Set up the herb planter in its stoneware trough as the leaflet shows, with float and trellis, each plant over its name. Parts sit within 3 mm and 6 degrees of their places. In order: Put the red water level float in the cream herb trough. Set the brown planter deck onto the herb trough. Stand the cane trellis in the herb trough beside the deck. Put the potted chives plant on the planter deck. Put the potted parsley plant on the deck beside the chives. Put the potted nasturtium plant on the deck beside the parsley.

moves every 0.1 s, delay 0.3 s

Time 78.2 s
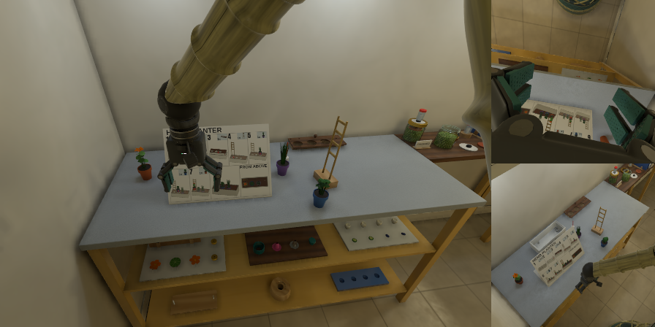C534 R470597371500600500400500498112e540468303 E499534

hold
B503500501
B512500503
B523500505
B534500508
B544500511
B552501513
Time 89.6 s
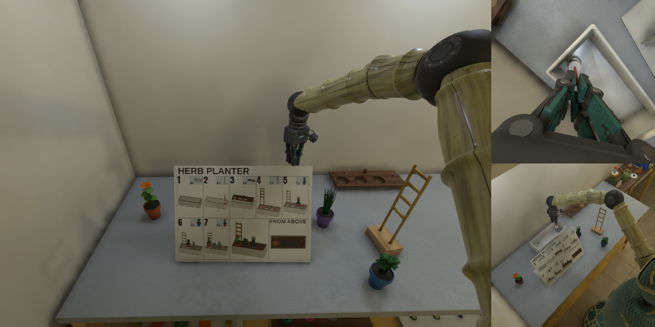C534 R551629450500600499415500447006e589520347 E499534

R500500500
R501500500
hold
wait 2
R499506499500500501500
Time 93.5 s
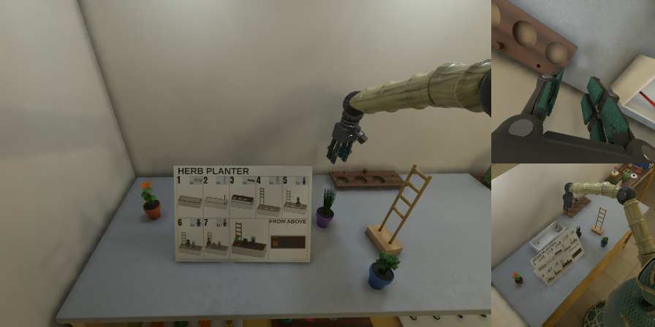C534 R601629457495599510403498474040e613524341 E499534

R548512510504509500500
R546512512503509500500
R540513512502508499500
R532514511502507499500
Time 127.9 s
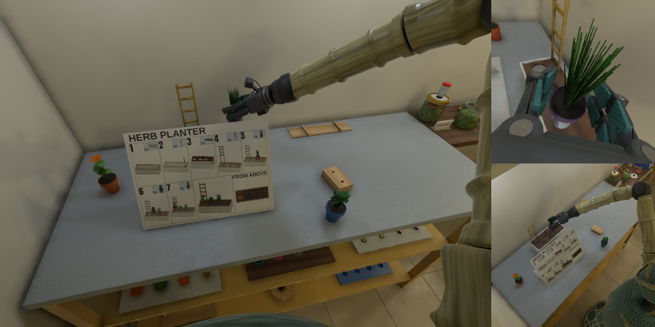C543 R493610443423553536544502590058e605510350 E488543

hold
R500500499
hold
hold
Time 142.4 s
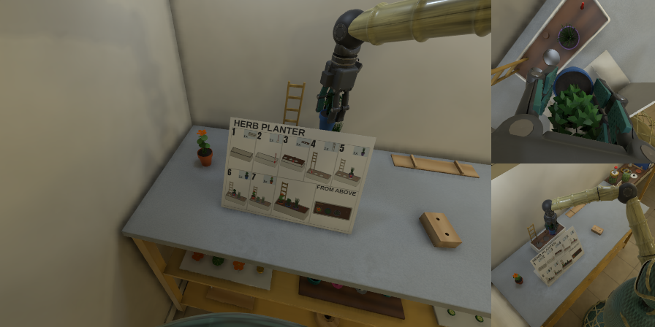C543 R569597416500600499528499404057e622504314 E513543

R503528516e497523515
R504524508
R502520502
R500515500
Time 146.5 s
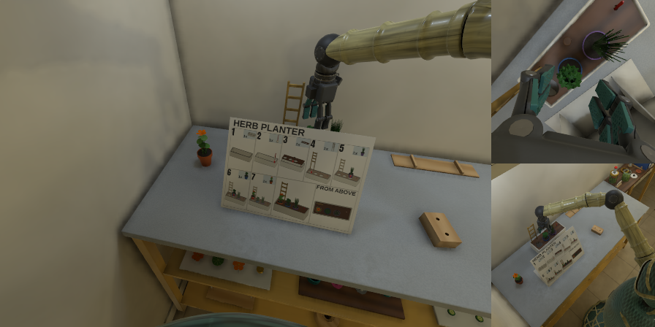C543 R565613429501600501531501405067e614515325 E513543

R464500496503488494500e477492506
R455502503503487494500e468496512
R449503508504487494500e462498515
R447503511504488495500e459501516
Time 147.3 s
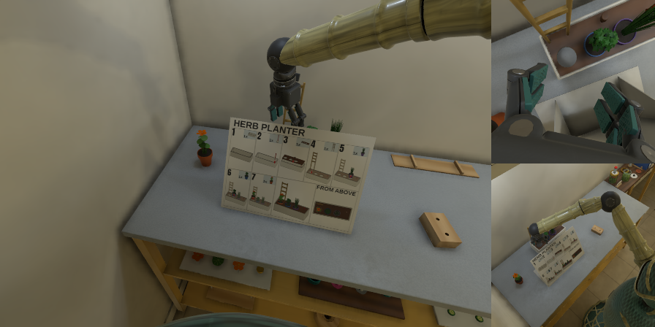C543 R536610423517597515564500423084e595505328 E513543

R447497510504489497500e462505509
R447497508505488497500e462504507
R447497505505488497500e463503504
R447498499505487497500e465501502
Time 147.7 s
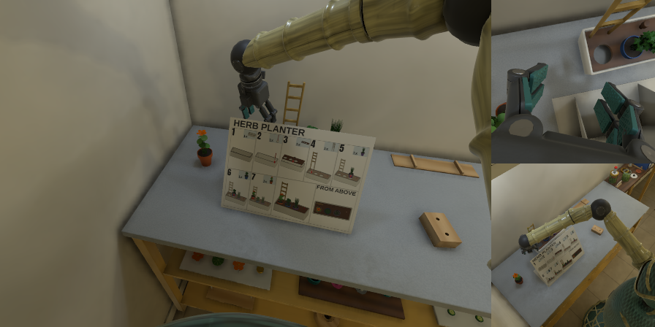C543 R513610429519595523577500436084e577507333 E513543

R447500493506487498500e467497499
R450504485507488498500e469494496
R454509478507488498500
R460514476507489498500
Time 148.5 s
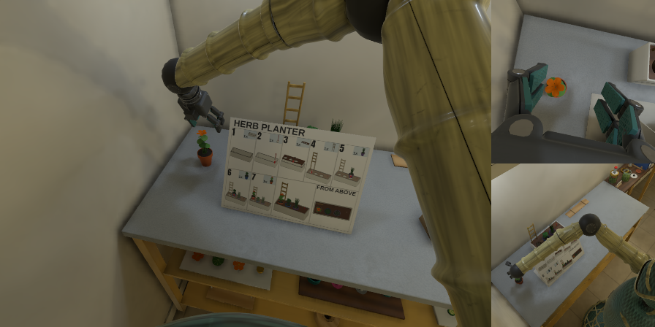C543 R471612424515589543594501466084e547506333 E513543

R499516503e505516510
R500508503e502508505
R499502500
hold
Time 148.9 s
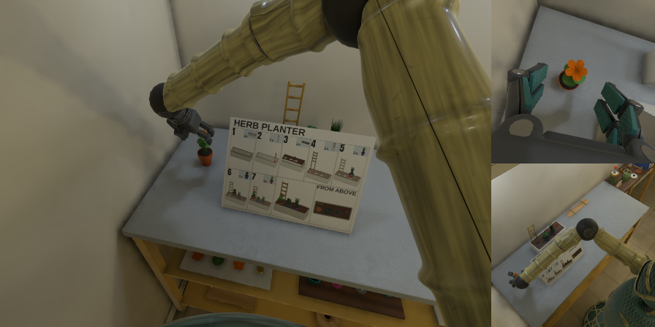C543 R462622418513585551597500475084e543509335 E513543

R501500500500499500500
hold
R500500500
R499501500
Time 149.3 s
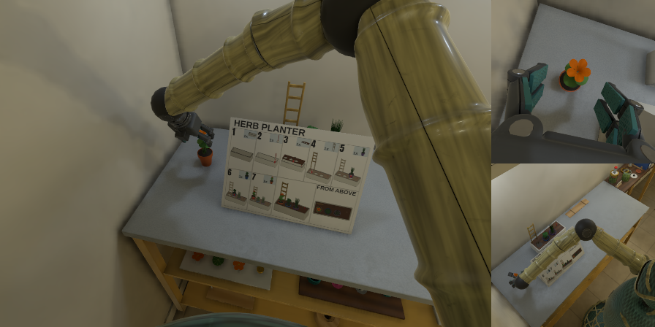C543 R462624418513585551597500474084e543512336 E513543

R501507504
R503514509
R503522514e497518509
R503528518501501500500e503531515
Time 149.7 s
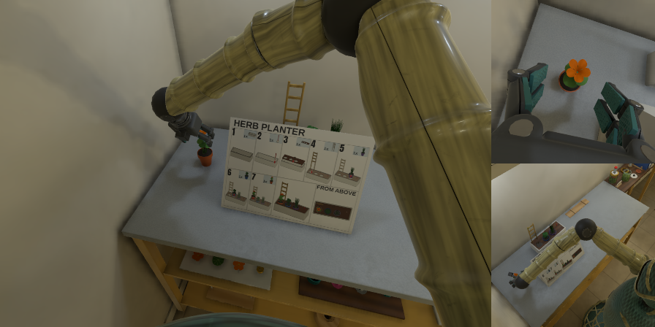C543 R462624419513585551597500475084e543512336 E513543

R504530518e509538518
R505528517e506531513
R504520512e500519507
R501513507
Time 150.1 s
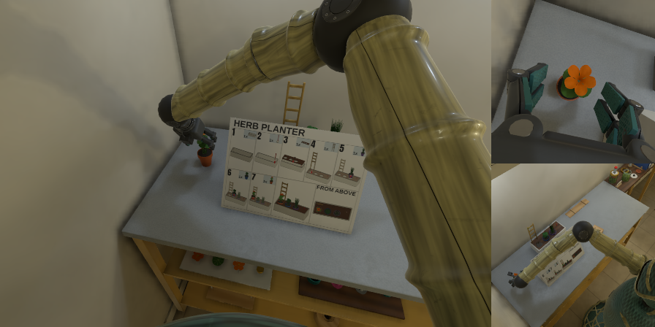C543 R464633424513585551597500475084e543520340 E513543

R500506504
hold
hold
R500499499500500500466
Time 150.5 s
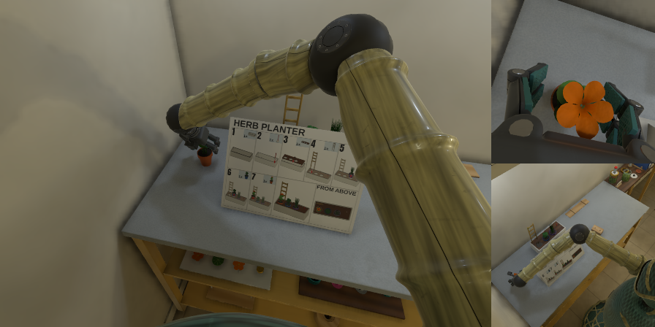C543 R465642430513585551597501474084e544530344 E513543

hold
hold
hold
hold
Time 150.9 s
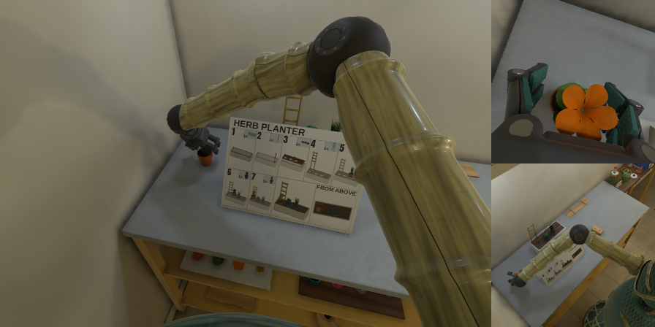C543 R465643430513585551597501474084e544531345 E513543

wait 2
R500495500
R500489500
R500482499
R500480499e505490497
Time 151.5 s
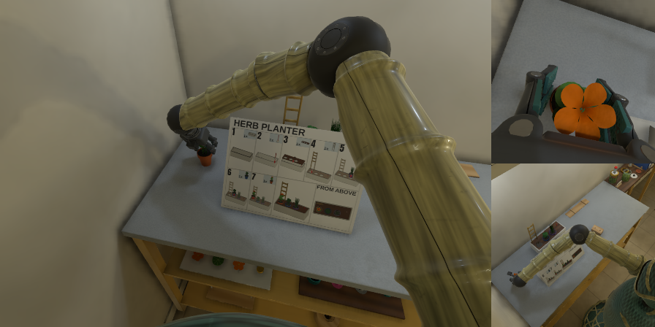C543 R465643430513585551597501474058e544531344 E513543

R500482500e505492498
R500487500
R500493500
hold
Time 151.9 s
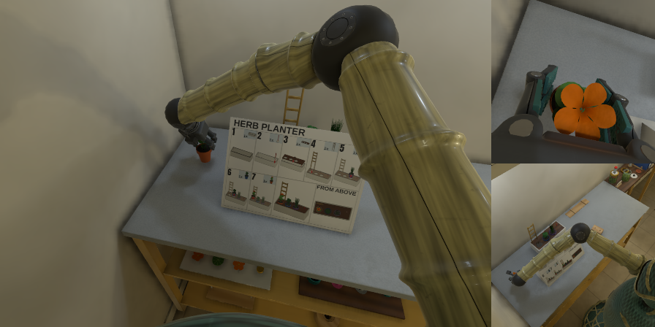C543 R465637430513585551597501474058e545527343 E513543

hold
hold
hold
R504493501
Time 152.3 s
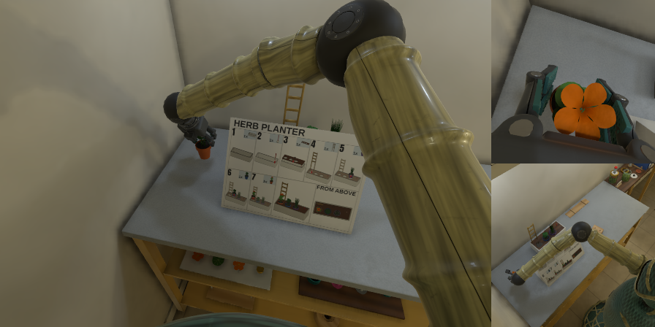C543 R465633430513585551597501474058e546525343 E513543

R509487504
R518482508
R528481513e525492498
R537480517e532493499
R543482520e533493498
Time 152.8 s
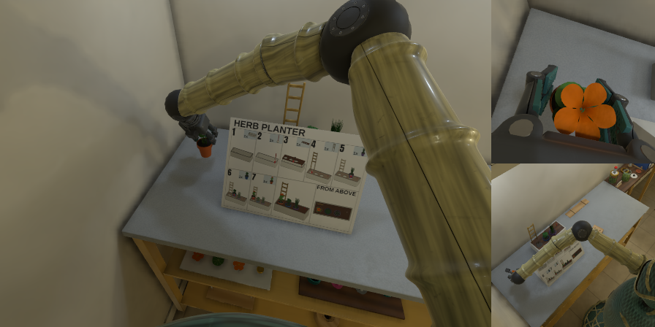C543 R467631431513585551597501474058e547524342 E513543

R546482520500502500500e531493497
R547484517500504500500e531494496
R549486510500504500500e532491494
R551488503500503499500e535488491
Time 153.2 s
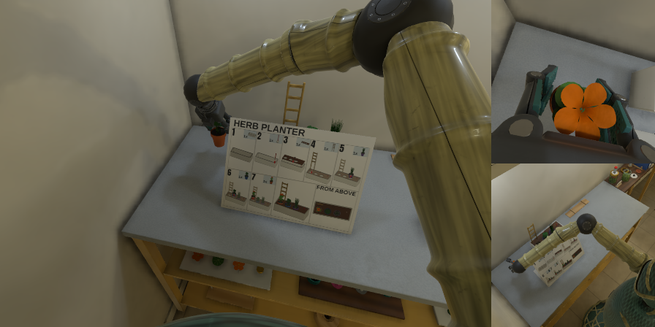C543 R482623438513585551597501474058e559520341 E513543

R551489495e539486488
R550491490e541485485
R551493488499499500500e542487484
R551493490499498500500e543489482
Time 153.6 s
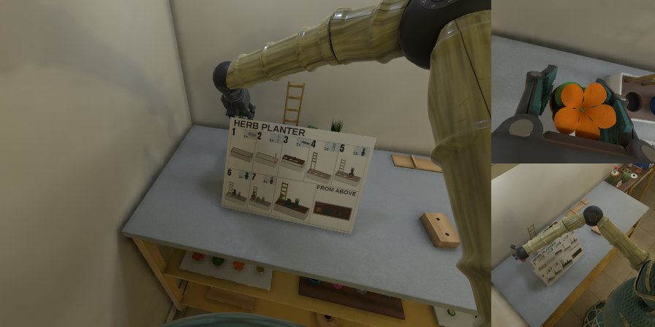C543 R504617443516585551595501470058e574516338 E513543

R550493493e541493483
R548494497500498500500e537496485
R540497501e530499489
R530502503499499500500e522503493
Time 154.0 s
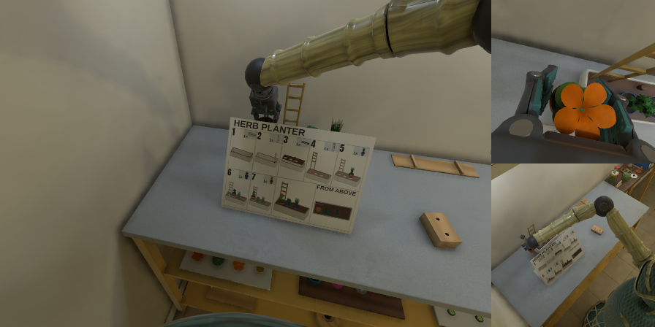C543 R526613439515585551596500471058e593510331 E513543

R519509503e512506498
R510514502e505508502
R503516501
R500514500
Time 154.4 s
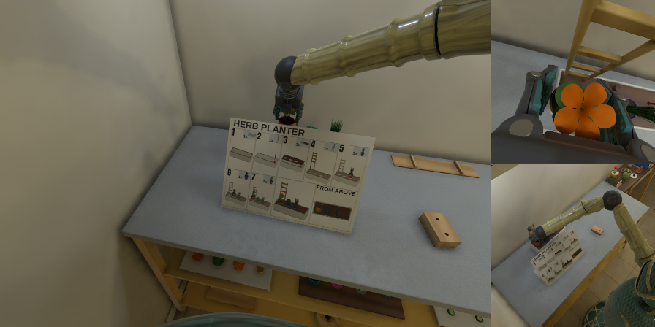C543 R544612439514585551596501473058e606510326 E513543

R499509500501499500500
hold
R500499499500500500500
hold
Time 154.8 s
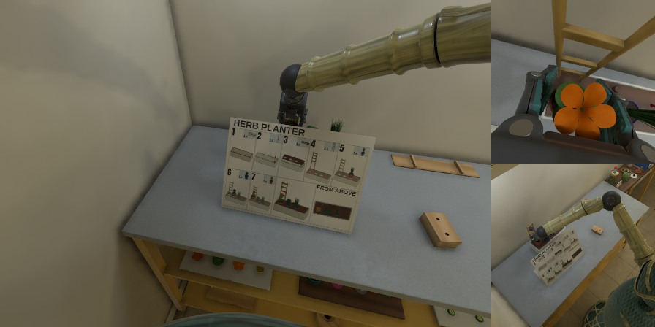C543 R547618439514585551596500473058e607513328 E513543

R499501500
R499507500
R499514499499499500500
R499520499e500511506
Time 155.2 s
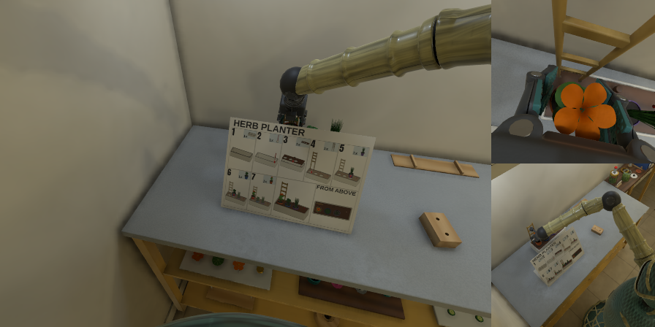C543 R547619439513585551597500474058e607513328 E513543

R500522500500499500500e500512507
R500520500e498510506
R499516499e498508505
R499511499e499506503
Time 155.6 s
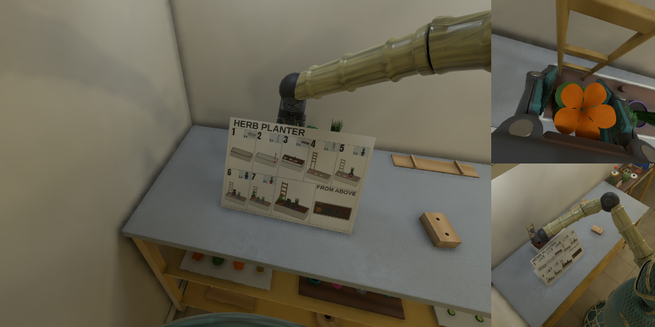C543 R546625439513585551597500475058e606516330 E513543

R500507500e499504502
R500504500e500503501
hold
hold
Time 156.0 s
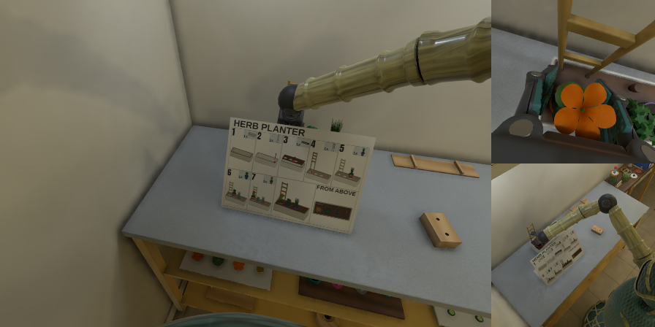C543 R546632439513585551597500475058e606520332 E513543

R500499499500500500510
R500500500500500500508
R500500500
hold
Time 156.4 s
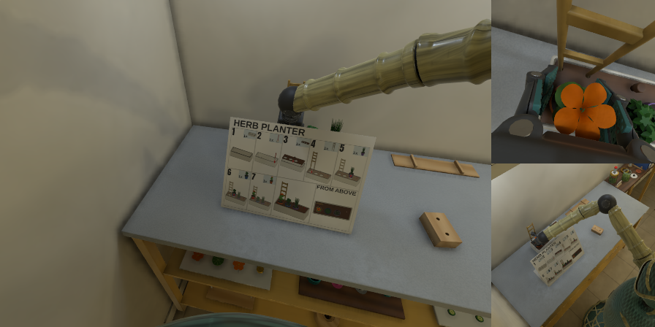C543 R546633439513585551597500475058e606520332 E513543

hold
hold
R499492498
R499483496
R498474493e504485491
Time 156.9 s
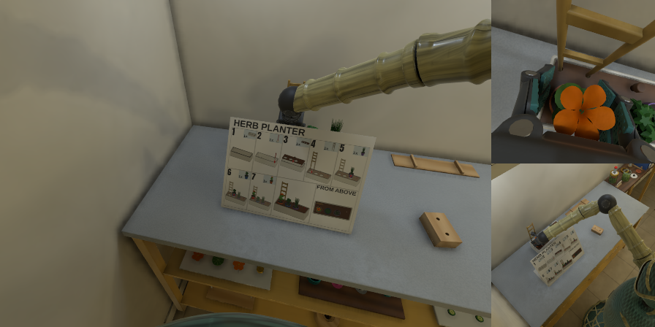C543 R546633439513585551597500475067e606520332 E513543

R497468491e505483489
R496466491e504481488
R495464490e502479487
R491459487e501476485
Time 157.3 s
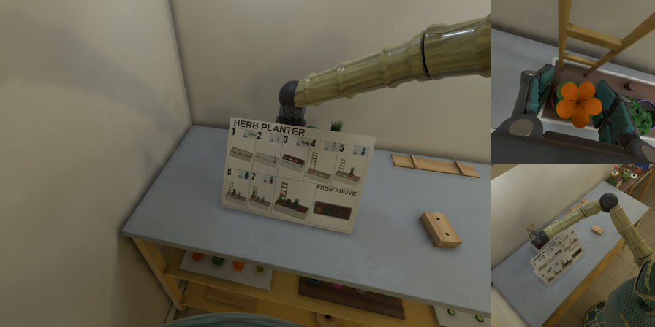C543 R546627437513585551597500475066e607516329 E513543

R487454483e501474482
R491451480e504474479
R495451478500500500540e507474476
R499451477500500500540e509474474
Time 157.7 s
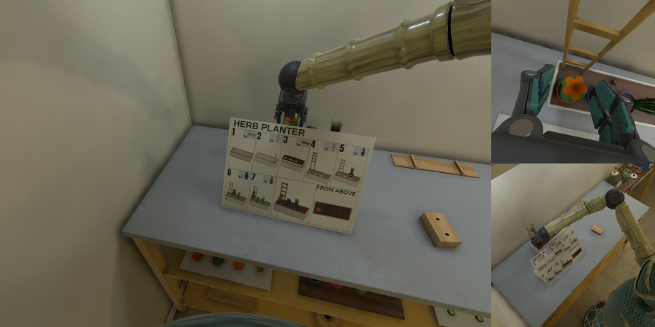C543 R544613433513585551597500475066e608506323 E513543

R499453477499500500540e509476475
R498457479499501500532e507480477
R498463483e506484480
R499473488
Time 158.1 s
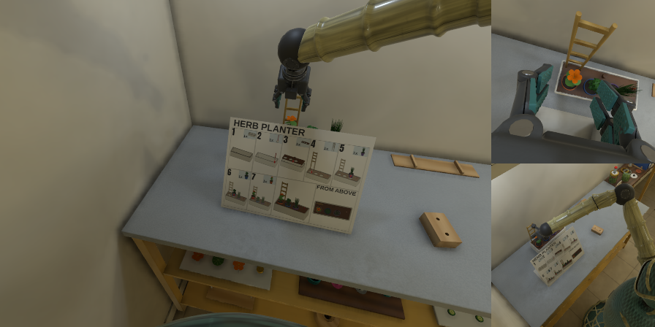C543 R541589423513585552597501476080e611495313 E513543

R500483492
R499492497
R499497500
hold
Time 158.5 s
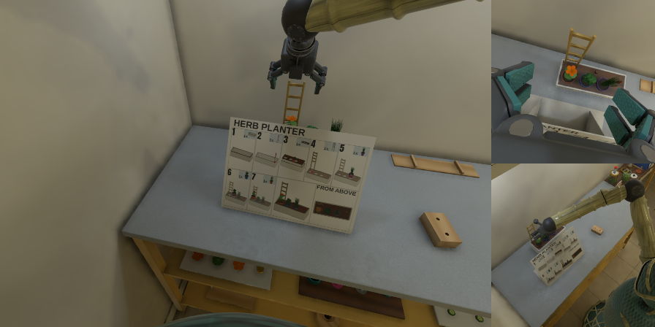C543 R541573416513585551597501475112e613487304 E513543

hold
hold
hold
hold
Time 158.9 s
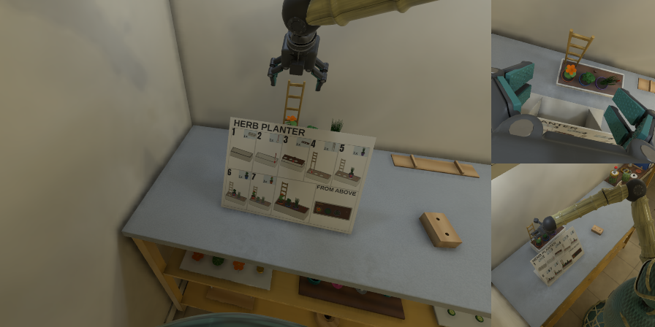C543 R540571415513585551597500475112e613486303 E513543

hold
hold
hold
hold
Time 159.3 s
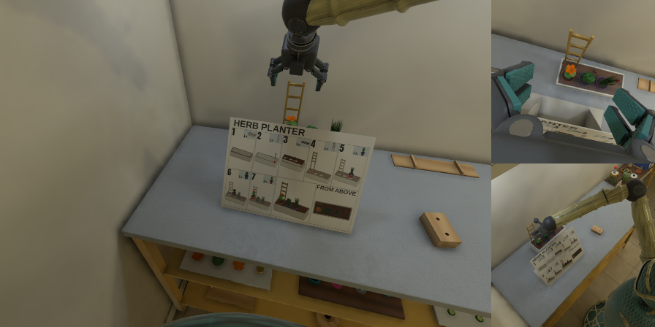C543 R540571415513585551597500475112e613486303 E513543

hold
hold
hold
hold
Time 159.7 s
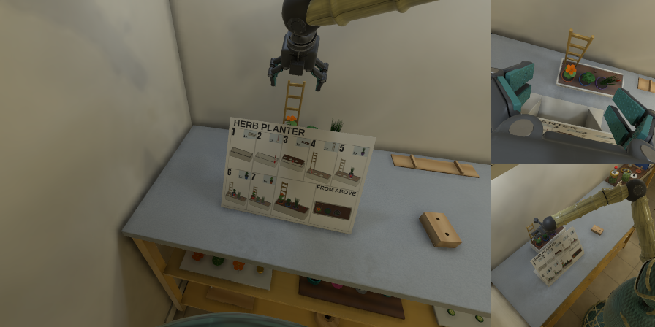C543 R540571415513585551597500475112e613486303 E513543

done
